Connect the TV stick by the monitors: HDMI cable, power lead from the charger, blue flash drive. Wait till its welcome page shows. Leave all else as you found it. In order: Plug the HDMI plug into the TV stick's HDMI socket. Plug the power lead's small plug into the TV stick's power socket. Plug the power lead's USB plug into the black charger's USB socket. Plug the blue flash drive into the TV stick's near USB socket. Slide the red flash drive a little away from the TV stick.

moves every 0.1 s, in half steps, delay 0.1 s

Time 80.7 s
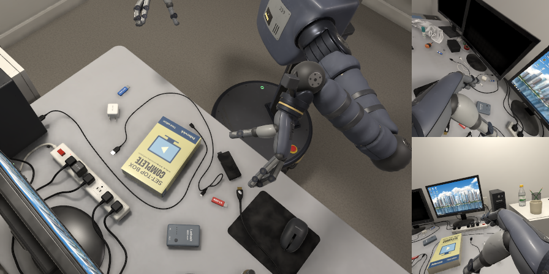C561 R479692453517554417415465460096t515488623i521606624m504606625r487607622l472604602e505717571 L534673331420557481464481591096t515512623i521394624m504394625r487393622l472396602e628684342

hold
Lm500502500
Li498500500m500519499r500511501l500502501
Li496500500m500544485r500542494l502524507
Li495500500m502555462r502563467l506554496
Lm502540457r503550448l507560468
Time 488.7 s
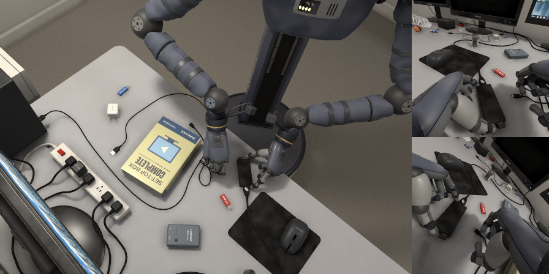C561 R530750360506600493501493400010t518529606i518565608m506543574r490540566l478539559e472689446 L554753356436577493489500599061t516505624i515403625m507455563r490457556l478458551e660702396

R497514476496522498500t500503499i500498499m500500499r500501500
R498514478496520498500t499500500i500499500m500500501r500500501e525522494
R499520487497514499500t500501499i501497499m500500499r500500499e518518496
R500522493498508501500t500503499i501495499m500500497r500500497l500500498
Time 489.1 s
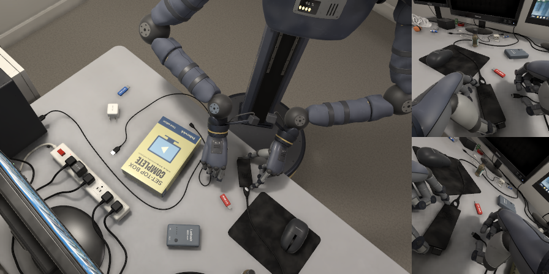C561 R529753356506599490487491401008t518531606i518563607m506543574r490540566l478539559e476693445 L554753356436577493489500599061t516505624i515403625m507455563r490457556l478458551e660702396

R499514498t500501500i500499500m500500501r499500500l501500500
Rt500499501i499502501r500500501
Rr500500502l500500501
hold
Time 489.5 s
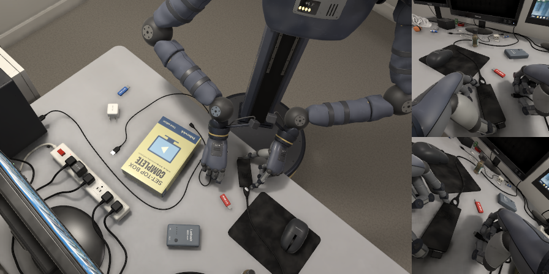C561 R529756355505599489485490402006t518531606i518562608m506543574r490540566l479539559e478695445 L554753356436577493489500599061t515505624i515403625m507455563r490457556l478458551e660702396

R500502500502500499500
R500504500506500499500
R501504497509500499500
R502504499
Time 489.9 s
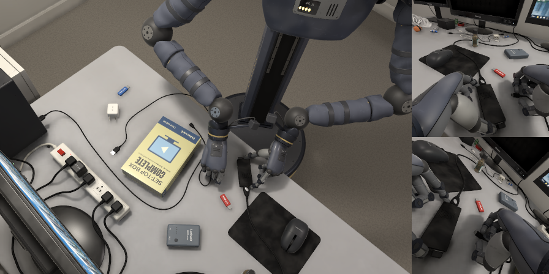C561 R529756355506600493485494401008t518531606i518563608m506543575r490540566l478539559e478695444 L554753356436577493489500599061t515505624i515403625m507455563r490457556l478458551e660702396

R502504499
R500504500502500499500
R500504500
Lt497467500i502532500
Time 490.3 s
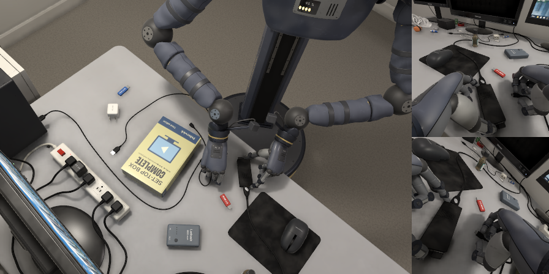C561 R529757355507600494485495401007t517531606i518563608m506543575r490540566l478539559e478695443 L554753356436577493489500599061t515505624i515403625m507455563r490457556l478458551e660702396

hold
Rt500500501
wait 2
R500504500507498500500
R500504500513498499500t500500501
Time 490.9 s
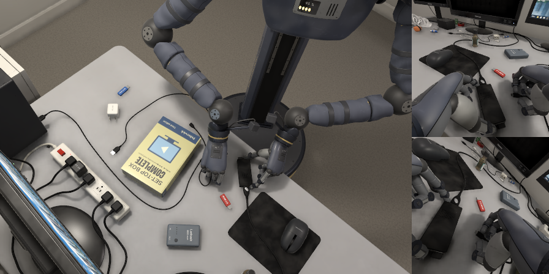C561 R529757355507600494485496401007t517531606i518563608m506543575r490540566l478539559e478695443 L554753356436577493489500599061t515505624i515403625m507455563r490457556l478458551e660702396

hold
hold
Ri500500501
Rt500505500i500496500
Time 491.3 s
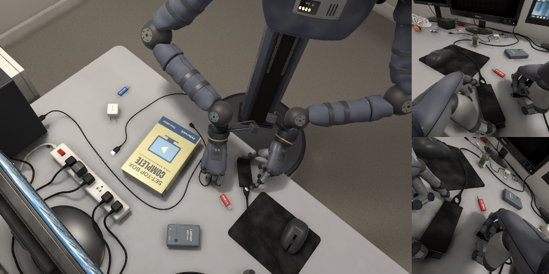C561 R529757355507600500486501401007t517531607i518563608m506543575r490540566l478539559e477694441 L554753356436577493489500599061t515505624i515403625m507455563r490457556l478458551e660702396

hold
Ri500495500
Ri500496501
Rt500498500i500500501
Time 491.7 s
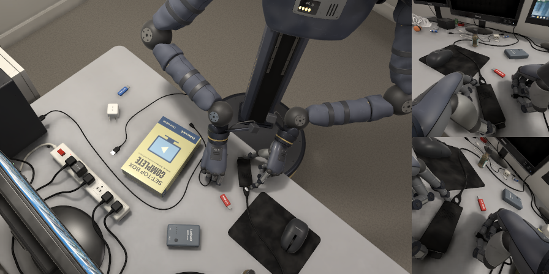C561 R529757355507600500486501401000t517536607i518559608m506543575r490540566l478539559e477694441 L554753356436577493489500599061t515505624i515403625m507455563r490457556l478458551e660702396

Rt500500499i500498499m500500499r500500499
Rt501503498i501496498m500500497r500500497l501500497
Rt501504498i501495498
Rm500500497r500500497
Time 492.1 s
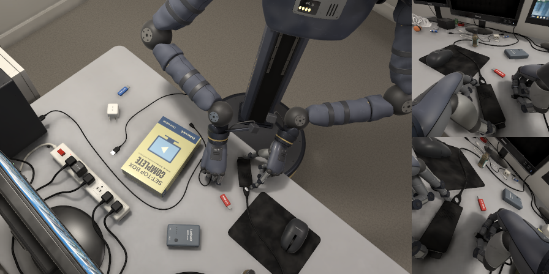C561 R529757355507600500486501401000t518535606i519557607m507543572r490540564l479539557e477694441 L554753356436577493489500599061t515505624i515403625m507455563r490457556l478458551e660702396

Rm500500497r500500497l501500498
Rm500500497r500500497l500500498
Rt500504498m500500497r500500497l500500498 Lt499467500
Rm500500497r500500497l500500498
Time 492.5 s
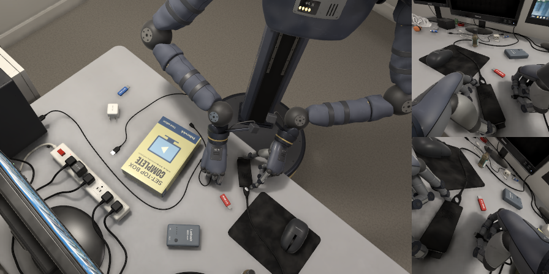C561 R529757356507600500486501401000t518536606i519557607m507543569r490540561l479540555e477694441 L554753356436577493489500599061t515505624i515403625m507455563r490457556l478458551e660702396

hold
Rm500500497r500501498l500501498
R500500500t501505498i501495498m500500497
R500498500
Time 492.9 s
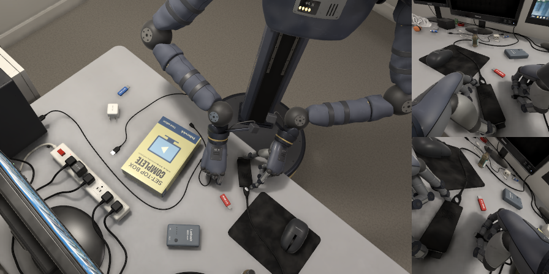C561 R529757356507600500486501401000t518536606i519557607m507543565r491541558l479540552e477694441 L554753356436577493489500599061t515505624i515403625m507455563r490457556l478458551e660702396

R500496500m500501498r499501499l500501499
R500494500i501495498
R500494500t501506498m500501499r500501499l500501499
hold
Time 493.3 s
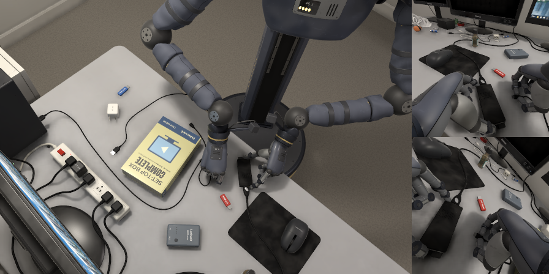C561 R529756356507600500486501401000t518536606i519556607m507544563r490541557l478541551e477694441 L554753356436577493489500599061t515505624i515403625m507455563r490457556l478458551e660702396

Ri500494497r500502499
hold
hold
hold
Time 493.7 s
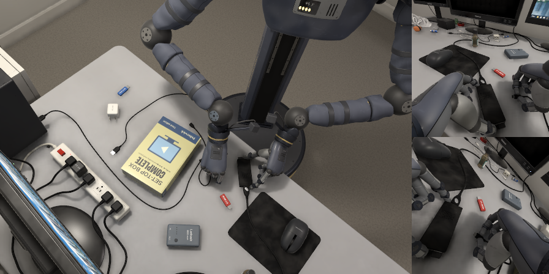C561 R529756356507600500486501401000t518536606i519556607m507545563r490543556l478542551e477694441 L554753356436577493489500599061t515505624i515403625m507455563r490457556l478458551e660702396

Rt501509495i502491496
Rt501511494i502490495
Rt501512493i502489494
hold
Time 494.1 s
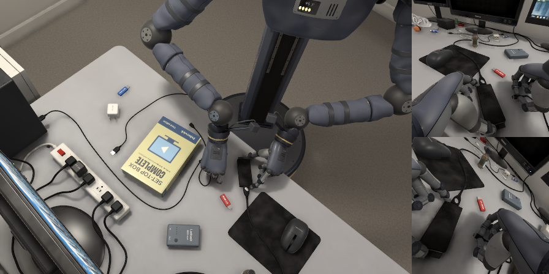C561 R529756356507600500486501401000t517536606i520555607m507545563r490543556l478542551e477694441 L554753356436577493489500599061t515505624i515403625m507455563r490457556l478458551e660702396

hold
hold
R497482502500494493500
R492464505499488484500
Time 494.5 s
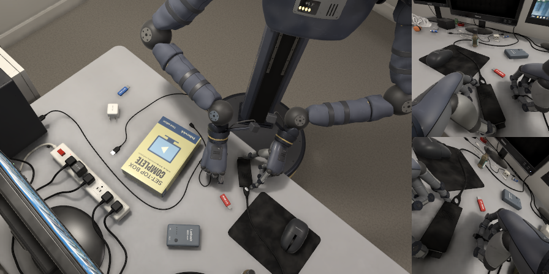C561 R529755356509600501488502401000t517536606i521555607m507545563r490543556l478542551e476693441 L554753356436577493489500599061t515505624i515403625m507455563r490457556l478458551e660702396

R491462508498484475500
R496464512499482472500
R506458520497482473500
R517450527497482473500t503513493 Lt500467500
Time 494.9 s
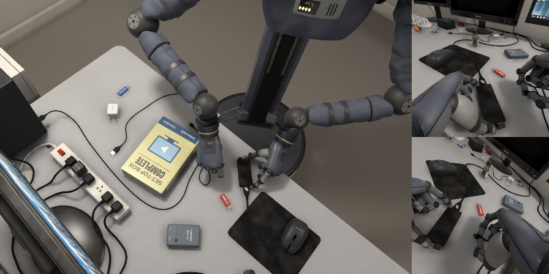C561 R529747358525597501499502400000t517536606i521555607m507545563r490543556l478542551e468685443 L554753356436577493489500599061t515505624i515403625m507455563r490457556l478458551e660702396

R527444532498484478500
R537440536499488484500
R541440538500490486500e481468507
R542440537500490486500
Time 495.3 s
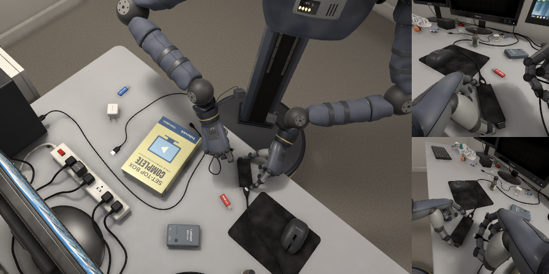C561 R536734366539592504510500400000t517536607i521555607m507545563r490543556l478542551e461676446 L554753356436577493489500599061t515505624i515403625m507455563r490457556l478458551e661702396

R542444533500492488500
R543452527501494490500
R541466517
R536478508
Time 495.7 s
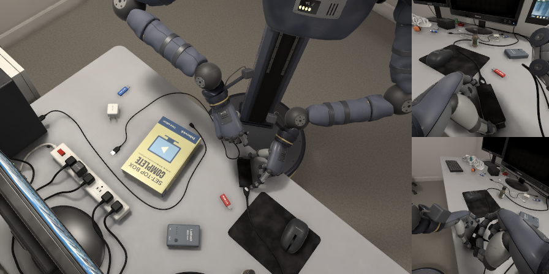C561 R547722373546588506515499401000t517536607i521555607m507545563r490543556l478542551e460674447 L554753356436577493489500599061t515505624i515403625m507455563r490457556l478458551e660702396

R521490503499500498500
hold
R500500500
hold
hold
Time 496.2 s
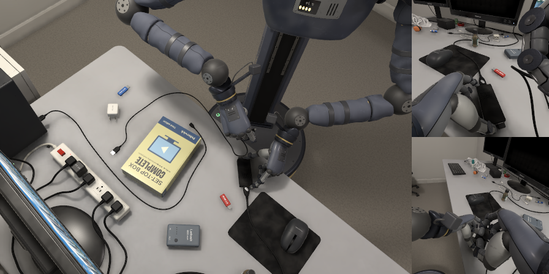C561 R550721373547588505515498401000t517536607i521555607m507545563r490543556l478542551e461676447 L554753356436577493489500599061t515505624i515403625m507455563r490457556l478458551e660702396

R478514495
R455530488t504513492
R449542482503504501500
R452552476506508501500
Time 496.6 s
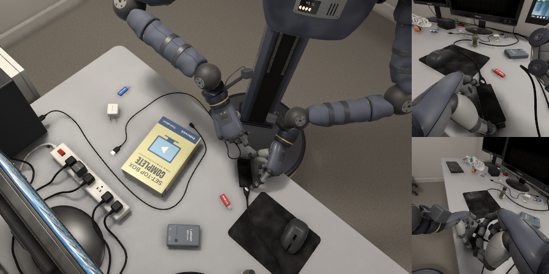C561 R542726371547588506514499401000t518536607i521555607m507545563r490543556l478542551e459672448 L554753356436577493489500599061t515505624i515403625m507455563r490457556l478458551e660702396

R456558471506510501500 L500498500493500500500
R458558470503510501500 L499496503487500501500
R461560472503510501500 L500494504484500501500
R465562475506510501500 L499494506481500500500
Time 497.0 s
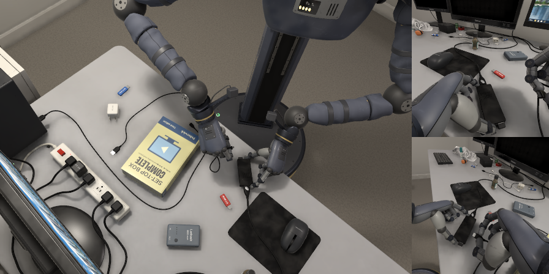C561 R534737365547588505508502400000t519536607i521555607m507545563r490543556l478542551e459673447 L554752356436576489489506599061t515505624i515403625m507455563r490457556l478458551e661703397

R472562478506508501500 L499494506483500499500
R478558481504508502500 L499496506485500498500e499504506
R484548486503508501500 L498496504486500500500
R487536491 L499498503488500500500
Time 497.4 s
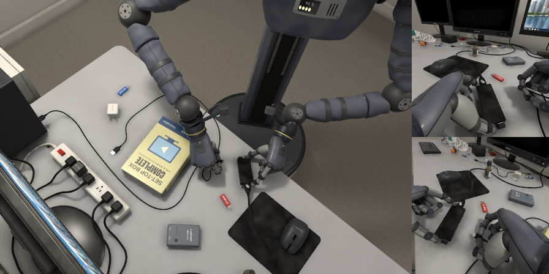C561 R528751361547588506501506400000t519536607i521555607m507545563r490543556l478542551e462678445 L554750357437575480490518598061t515505624i515403625m507455563r490457556l478458551e660704400

R492518495501502502500
hold
R500500500t500513493
hold
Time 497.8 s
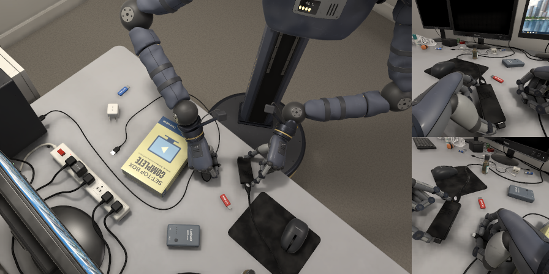C561 R527754360546588506500507400000t519536607i521555607m507545563r490543556l478542551e464680444 L554750357437574478490521597061t516505624i515403625m507455563r490457556l478458551e660704400

R502500499
R507500500503502508500
R514500500508504516500
R520500502512506523500
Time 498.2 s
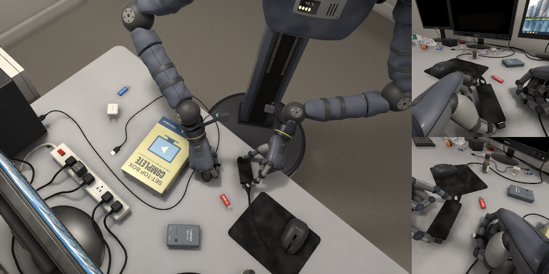C561 R528754360541591507498509400000t517536607i521555607m507545563r490543556l478542551e466682444 L554750357437574478490521597061t516505624i515403625m507455563r490457556l478458551e660704400

R523498502513506528500
R523498502513508528500
R523500502511508526500
R524502501508510521500e529526475
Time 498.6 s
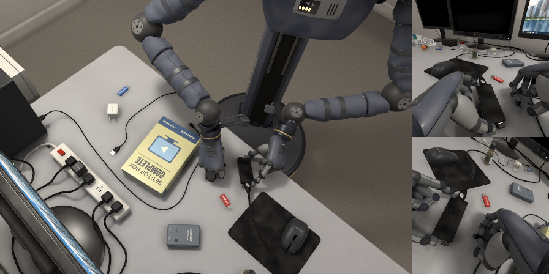C561 R532754361525596514490516402000t517536607i521555607m507545563r490543556l478542551e471688441 L554750357437574478490521597061t516505624i515403625m507455563r490457556l478458551e660704400

R525502503506512513500
R525502503503510508500
R523500502500506504500
R514500500501504502500
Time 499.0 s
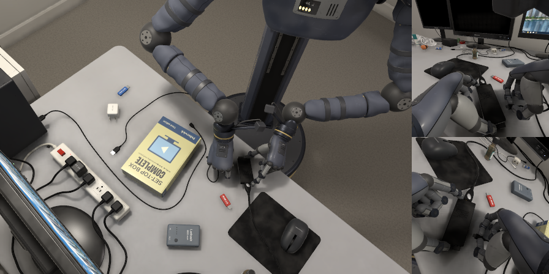C561 R538754362517597515481518404000t517536607i521555607m507545563r490543556l478542551e478694437 L554750357437574478490521597061t516505624i515403625m507455563r490457556l478458551e660704400

hold
hold
hold
R501500502499502491500
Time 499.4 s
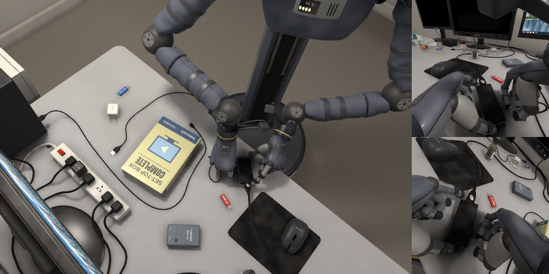C561 R538755362517597516480519404000t517536607i521555607m507545563r490543556l478542551e479694437 L554750357437574478490521597061t516505624i515403625m507455563r490457556l478458551e660704400

R504500502498504485500
R504500502497502488500
R503500501
hold
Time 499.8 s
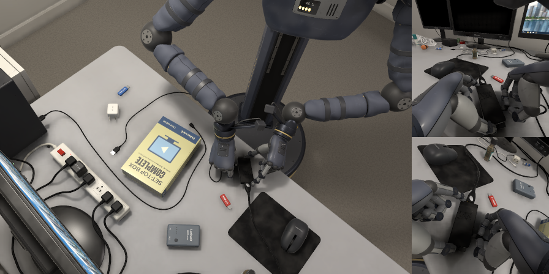C561 R539754362525596514480519404000t517536607i521555607m507545563r490543556l478542551e477694439 L554750357437574477490521597061t516505624i515403625m507455563r490457556l478458551e660704400

hold
R500500500
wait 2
R503500501
R504500500
Lt498466500
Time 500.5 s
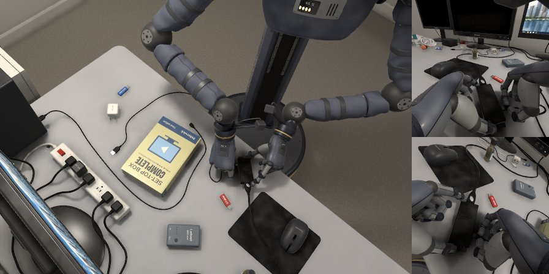C561 R540754362525596514480519404000t517536607i521555607m507545563r490543556l478542551e478694439 L554750357437574478490521597061t516505624i515403625m507455563r490457556l478458551e660704400

hold
hold
R501500502502506499500
R501500502501510497500
